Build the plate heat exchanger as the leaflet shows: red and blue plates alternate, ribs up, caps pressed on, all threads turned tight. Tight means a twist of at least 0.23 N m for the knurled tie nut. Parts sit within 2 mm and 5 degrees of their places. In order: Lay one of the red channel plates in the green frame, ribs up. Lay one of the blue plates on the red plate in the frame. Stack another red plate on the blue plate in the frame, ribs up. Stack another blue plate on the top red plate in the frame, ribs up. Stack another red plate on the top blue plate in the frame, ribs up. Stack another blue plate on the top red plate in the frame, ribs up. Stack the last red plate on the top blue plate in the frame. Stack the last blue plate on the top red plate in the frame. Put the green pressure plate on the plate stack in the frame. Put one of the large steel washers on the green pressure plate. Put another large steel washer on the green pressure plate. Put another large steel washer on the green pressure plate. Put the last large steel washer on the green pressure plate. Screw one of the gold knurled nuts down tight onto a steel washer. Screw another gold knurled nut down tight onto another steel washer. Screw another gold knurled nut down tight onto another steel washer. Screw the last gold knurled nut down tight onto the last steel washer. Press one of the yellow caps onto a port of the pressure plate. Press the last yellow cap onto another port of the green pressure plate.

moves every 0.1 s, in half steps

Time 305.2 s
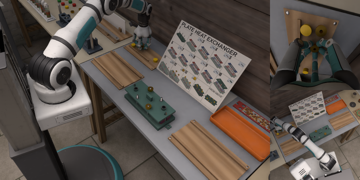C546 R516718557500600500600500491024t500479647i519494647m511516648r488516647l480493647e470609477

Rt500499500i495502500r500499500l500500499
Rt500502499i498501499m498496498r502497499l502501499
R498498498t500507498i494502496m494492496r505494496l507503496
Rt500510496i490504493m492489493r507490493l512504494
Rt500507497i492503495m494491495r506492494l510503495
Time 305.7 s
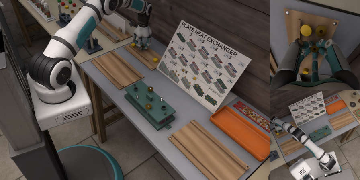C546 R516718557500600500600500491022t500480647i518494646m511515647r489515647l481493646e470609477

Rm494491495r505492495l509503496
hold
hold
R498478498
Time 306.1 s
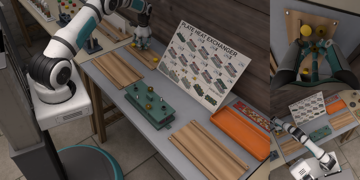C546 R516718557500600500600500491022t500480647i518494646m511515647r489515646l481493647e470609477

R499458496500498500500
R498440488500496500500
R497430479500492500500
R496434461500486500500
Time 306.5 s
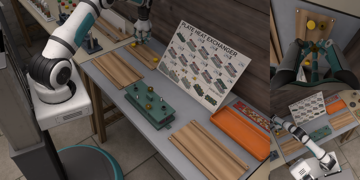C546 R516705554500600500600500496022t500480647i518494646m511515647r489515646l481493647e469601474

R497446447500480500500
R497458435500476500500
R496468428500472500500t500508496i491503496m493490494r506492496l510505495
R494478418500468502500
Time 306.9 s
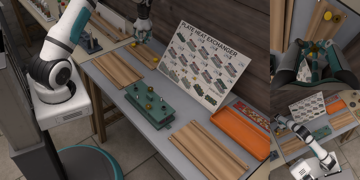C546 R515697541501600501599499513022t500480647i518494646m511515647r489515646l481493647e467586465

R493484410498466502500t500509495i490503495m492488493r507491494l512505494
R494490404498464500500i489503494r507490493l512505493
R492494403500462500500
R492496403500462500500
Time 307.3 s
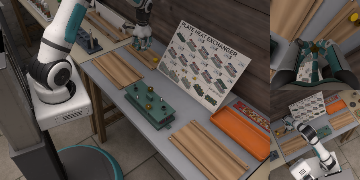C546 R513695518500600501590500543022t500480646i518494646m511515647r490515646l482494646e464574453

R494496404498464500500
R494498404498464500500
R494498404498464500500
R492498405500464500500
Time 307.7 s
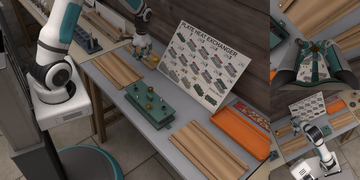C546 R512695497501600500575499566022t500480646i518494646m511515647r490515646l482494646e461566442

R492498405500462500500
R494498404498462500500t500509496i490504495r506490495
R494496404498464500500
R494496404498464500500
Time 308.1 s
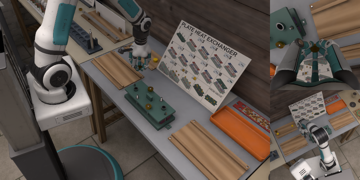C546 R511695477500600501553499585022t500480646i518494646m511515647r490515647l482494646e457560431

R494498404498462500500
R494500406500462500500
R492498405500464502500
R494498404498464500500
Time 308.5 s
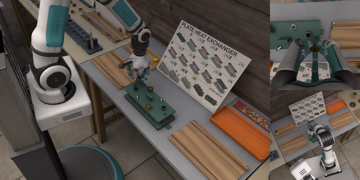C546 R509695456500600501527499596022t500480646i518494646m511515647r490515647l482494646e452557421

R494498406498464500500
R492498414498466500500
R494500426498470500500
R496504451498480500500m491487492l511504494
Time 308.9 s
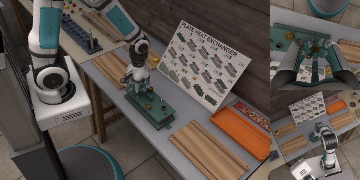C546 R508696439500600501503499600022t500480646i518494646m511515647r490515647l482494646e448555414

R498508475498490500500
R500506490
hold
hold
hold
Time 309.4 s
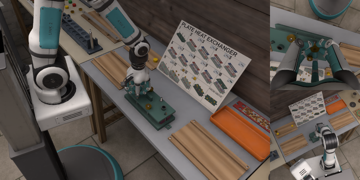C546 R508697437500600500501500600022t500480646i518494646m511515647r490515647l482494646e448555413

hold
hold
R500500500
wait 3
R500502498
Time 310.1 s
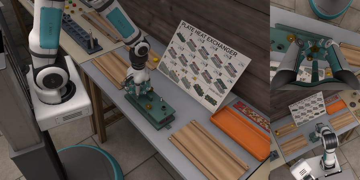C546 R508697437500600500501500600022t500480646i518494646m511515647r490515647l482494646e449555414

R503506496t501510495i490505495r505489494
R503508496
R500508498
R498508498
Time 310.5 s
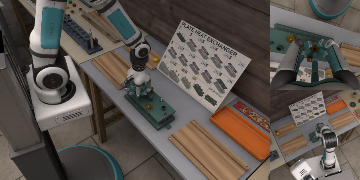C546 R508699437500600500501500600022t500480646i518495647m511515647r489515647l482494646e451555414

R498510498
R500510498
R500510498
R500508498
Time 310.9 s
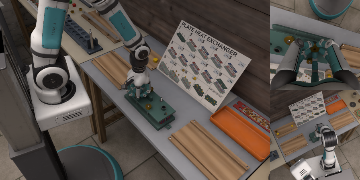C546 R508701437500600500501500600022t500480646i518495647m511515647r489515647l482494646e453556415

R500508498t501509495i490503495m491486491r507490494l511506494
R500506498
hold
R500498498
hold
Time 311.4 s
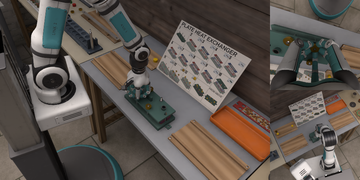C546 R508702437500600500501500600022t500480646i518494647m511515647r490515647l482494646e454556415

hold
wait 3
R500498498500542500500t501514493i485505492m488482487r510486491l516508490
R500498498500586500500t501516491i482506489m487479485r512484488l519509488
R500498498500600500500t501516491r511483488
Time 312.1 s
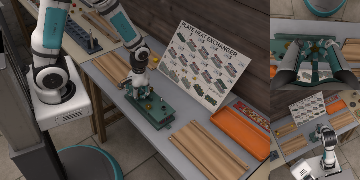C546 R508702437500600500532500595021t500480646i517494647m511514647r491515646l482495646e454556415

R500498498500602498500t501516491l519507488
R500498498500602498500t501516492i483508490m485480485r509482489
R500496500502602500500t501516491l519505489
R500498498502602500500t501516491i484511489m484482485r504481489l520503488
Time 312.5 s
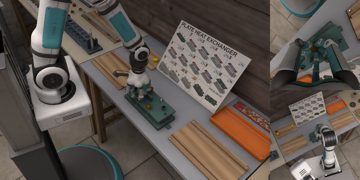C546 R508702437500600500589500545020t500481646i516491646m513512646r494516646l481498646e453556415

R500498498500602500500t501515491i486513490m483484485r504479488l521500488
R500498498500586500500t502516491i486514490l521500488
R500498498502558500500t502515491l522500488
R500498498502540500500t502516491m485483486
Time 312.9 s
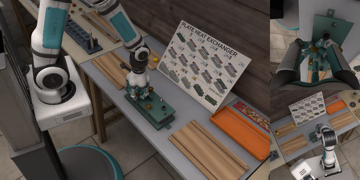C546 R508702437500600500599500485020t500481646i516493646m511513646r491515647l481495646e454556415

R498498498500534500500t502514493i489511493m487485489r505482491l519501490
R498498498500534500500t502512494i491510494m488487490r504484492l517501491
R498498498500534500500t502512494i492510495r503485493l517500492
R498498498500546500500t502512494m489487490r504484492
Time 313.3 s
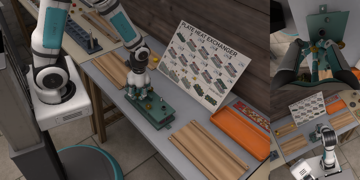C546 R509702437500600500591500459021t500480646i516494646m511513646r490515647l481494646e454556415

R498498498500574500500t502513493i491510494r505483491l519501490
R498498498502584500500t502515492i488509492m483487488r507480488l522502487
R498500498502566500500t502516491i486508491m481489487r510478486l525503485
R498498498502544502500t502516491i486506492r511479486l524504486
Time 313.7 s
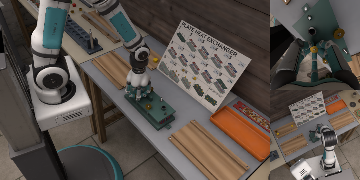C546 R509702437501600500558500419020t500481646i516498646m510513646r486514647l481491647e454556415

R496498497500536502500t502516491i487503492r513481486l523508486
R496498497500534500500t501515491i486500493m486484487r516483486l521512486
R496498499500534500500t501515491i486498493r517485487l521514486
R496498499500542500500t501515491i486497493r517485487l520514486
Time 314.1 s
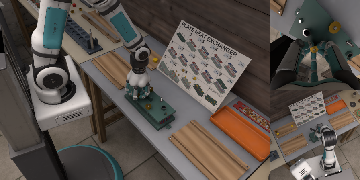C546 R509702437500600500535500406020t500482646i516499646m509514646r486513647l482490646e454556415

R498498500502566500500t501515491
R498498500502584500500t501515492i485498492
R498498500500572500500t501514492i485498492m483485486l521511486
R498498500500548500500t501514492m482485486
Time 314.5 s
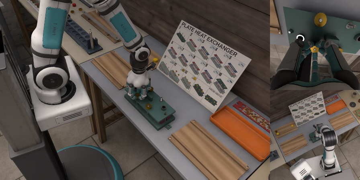C546 R508702437500600500484500401021t500482646i515493646m513513646r489516647l481495646e454556415

R498500498502538500500t501514492i486506492m480486486r512481487l521508487
R500498498500492500500t501514492i488509492m478487486r510479487l521506487
Rt501514492i489511492m477488486l522504487
Rt501514492m477488486
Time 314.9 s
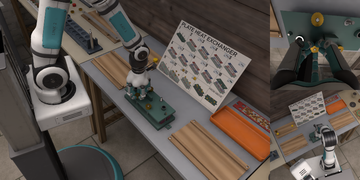C546 R509702437501600499480500402021t500482646i515493646m513513646r489516647l481495646e453556415

R498498498501502504500t501514492r511479486
Rt501514492
R498500498500500498500t501510494i491506494m485489490r509485491l516505491
R494496497502500486500t500503499i498502499m495497498r503496498l505502498
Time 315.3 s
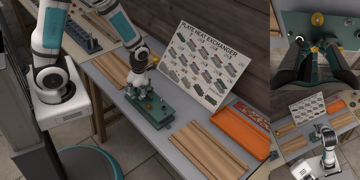C546 R509702437502600500480500402021t500482646i515493646m512513646r488516647l481494646e453556415

R492494497504492478500t500499500i501500500m501500500r500501500l499500500
R494494499498454486500m500501500
R496496499491416494500t500499499i500499499m500501499r500501500
R498498498488402498500r500501500l499500500
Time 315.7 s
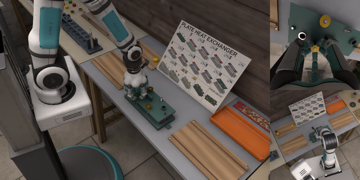C546 R508701437512599501514499401025t500480646i519493647m513516647r487517648l480493647e448555414

R498498498488400500500t500497500i501498499m501502499r498503500l497500500
R498498498488398500500t500497500i502498498m502503499r498504499l495499499
R500498498488398498500i503498499m503503499l497500499
R500500498488400498500i502499500m502501500r499501500
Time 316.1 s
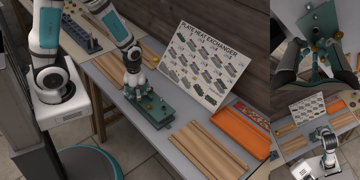C546 R508701437512599501579491439031t500477646i520491645m515518646r486520647l477493646e448554414

R500500498488400500500t500499501i503500501m501502501r499501500
R500498498488398500500t500499501i503501501m500502501l500500501
R500498498488398498500t500499501r500500499
R498500498488398498500t500499500m499501500
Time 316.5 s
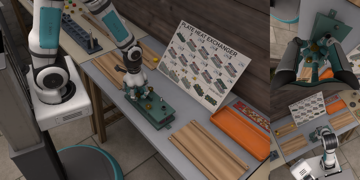C546 R508701437512599501598488513034t500476646i523492646m515520647r485521647l476493647e448555414

R498500498488398498500
R500498498488400498500
R500498498486400498500
R500498498486398498500
